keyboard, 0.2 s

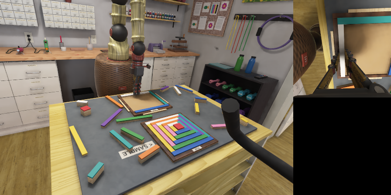R -36 418 939, 0 100 -1, 50 -1 -86, 18. Base. Camera 1322, 4 44 90, 100 -9 0

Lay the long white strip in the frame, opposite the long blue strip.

> a2 f2 w1 x6
